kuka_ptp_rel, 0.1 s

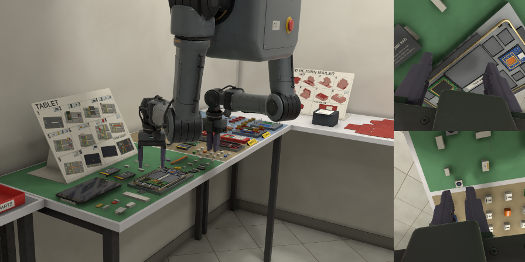R joints -18 -9 26 111 -32 -91 -87, 291 -328 55, 0 0 -100, 100 3 0, 18. L joints 5 -4 -41 85 7 -91 -19, 370 -22 52, 0 0 -100, -79 -61 0, 68. Torso joints 638. Base. Camera -557 1192 583, 50 -83 -26, -85 -53 3

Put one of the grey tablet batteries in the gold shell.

L: PTP_REL {A1 0.73, A2 -0.11, A3 1.48, A4 -0.72, A5 3.02, A6 0.13, A7 3.71}
L: GRIP(78.5)
